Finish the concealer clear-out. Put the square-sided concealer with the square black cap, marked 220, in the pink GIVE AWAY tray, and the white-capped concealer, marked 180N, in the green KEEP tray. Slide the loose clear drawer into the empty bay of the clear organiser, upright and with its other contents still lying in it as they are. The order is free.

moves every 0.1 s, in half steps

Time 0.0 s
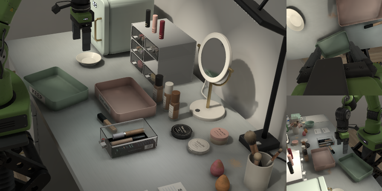C531 R453691650500600500544500410094e421596606

R498498498500500500496
R503500490
R513502478502500500489
R524506461506500503500
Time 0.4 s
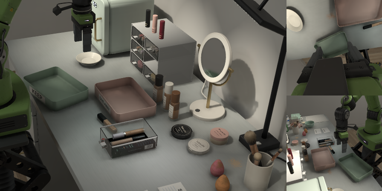C531 R455692647500600501544501410083e422595605

R531510448508502503489
R541514435508502503500
R547518426508500503489
R552520418509500505500
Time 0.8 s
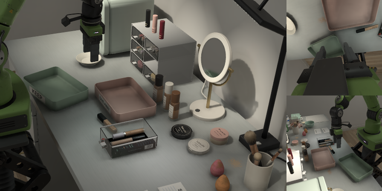C531 R464696633497600507544507410061e428594598

R554520417509502505490
R554520415510502503500
R554520417510502503489
R554520417510502503500
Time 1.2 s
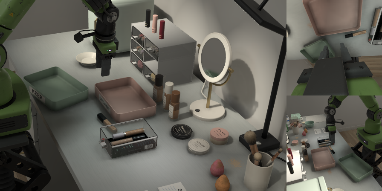C531 R477701615494599514542515410040e437596590

R554522415509502505490
R554520417509502505500
R554520417510502503489
R554520417510502503500
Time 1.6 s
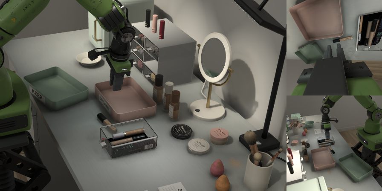C531 R489706597491597521540523411019e448602580

R552520414510500503490
R554522417510500503500
R554522419510502503492
R546528428510502503500
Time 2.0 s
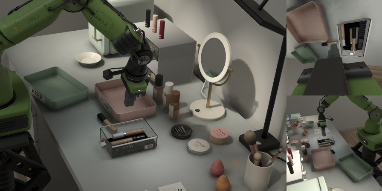C531 R500711579488595528539530413000e459612566

R536536444510502503500
R523544467
R510548489
R502542502
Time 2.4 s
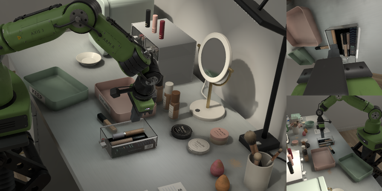C531 R505721574486594531538534414000e465623557

R497528508
R495516505
hold
R498502502502500500500
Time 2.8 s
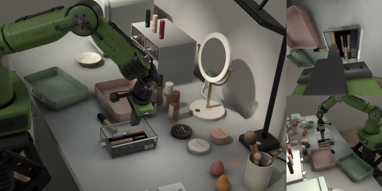C531 R504725574487594531538534414000e467626558

hold
hold
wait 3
R498496500
R496494499
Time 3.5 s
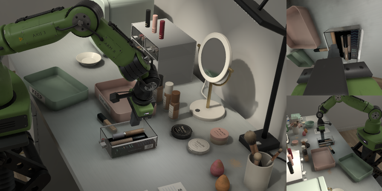C531 R504725575486594532538535414000e467626558

hold
hold
R498500500
R497512506
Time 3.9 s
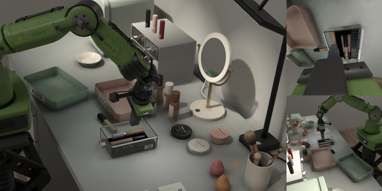C531 R504725575486594532538535414000e467626558

R496526512
R496536518498500500500
R496536518
R496528514
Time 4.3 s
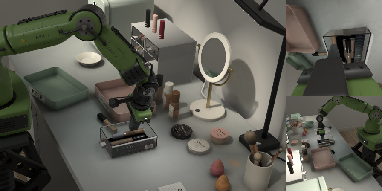C531 R504733578486594531538534414000e469631561

R497516508
R497510504
R498508500
R498504498
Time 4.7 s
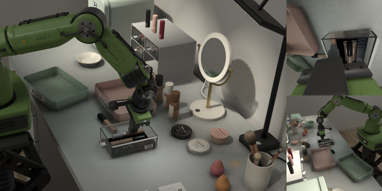C531 R503735579486594531538534414000e469633561

R499502496
R501502490
R504504486
R504504484
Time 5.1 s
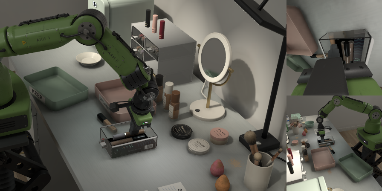C531 R504736577486594531538534414000e470634560

R504504486
R502502488
R501500494
R498494498
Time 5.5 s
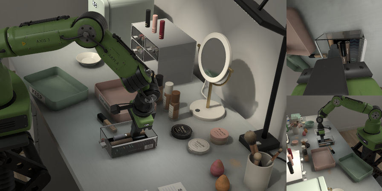C531 R505736575486594531538534414000e470635558

R498488502498500500519
R497486506489500494500
R497488508481500491500
R497492508485500494500
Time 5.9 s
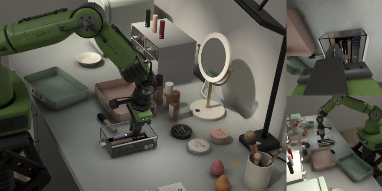C531 R505734577490597523539525411016e469630564

R497494504492500497500
hold
hold
hold
hold
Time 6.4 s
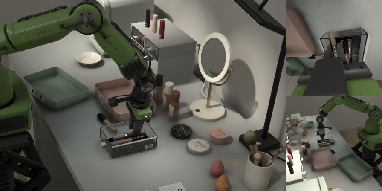C531 R505734577491597521539523411019e468629567

R498504500498500498500
R496510499
R492508497
R488506496
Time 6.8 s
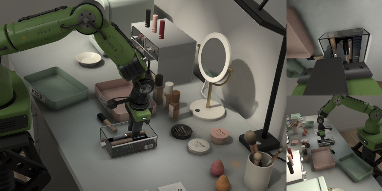C531 R504735576492598520539522411019e468629568

R486504496
R485504494
R485504494
R488504496
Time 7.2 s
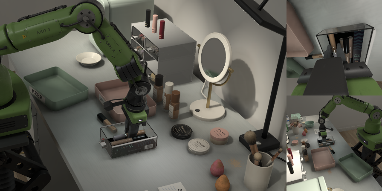C531 R501737576492598520539522411019e468629568

R492502497
hold
hold
R498498500500500500481
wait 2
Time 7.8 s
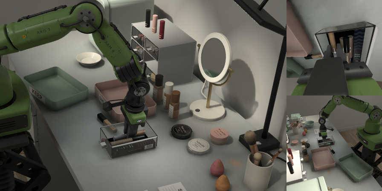C531 R501737575491598520539522411018e468629568

hold
R498494500
R498486498
R498476498
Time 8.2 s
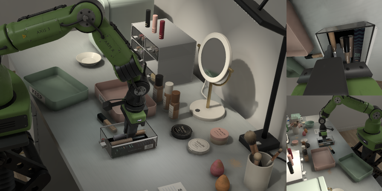C531 R501736575491598520539522411016e468628568

R498466498
R498458498
R499448496
R501442496
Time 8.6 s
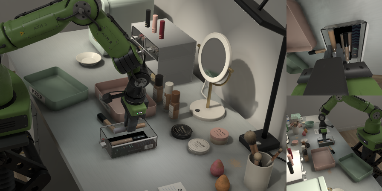C531 R501728575492598520539521411016e465622568

R500448498
R498462498
R498480498
hold
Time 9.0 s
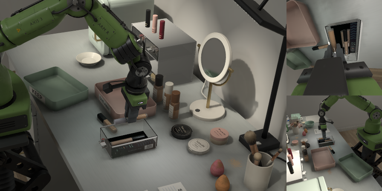C531 R501720574491598520539522411016e462617567

R500498500
hold
R496498501
R488494511
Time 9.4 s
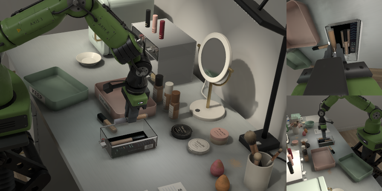C531 R501720575491598520539522411016e462617567

R477490521e491486523
R463488535
R451488546500502500500
R442488557498510500500
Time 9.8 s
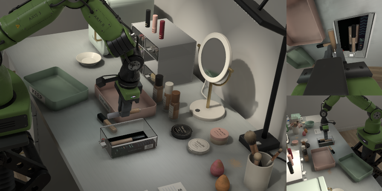C531 R494718582492598520539522410016e458612573

R432490567494520501500
R430494571492524501500
R428496571492524499500
R428498571492524499500
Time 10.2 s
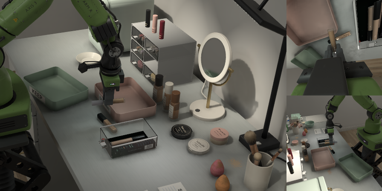C531 R479717597495599516524517404016e449604584

R428498571492524501500
R428498571494524501500
R428498571494524499500
R428498571492524499500
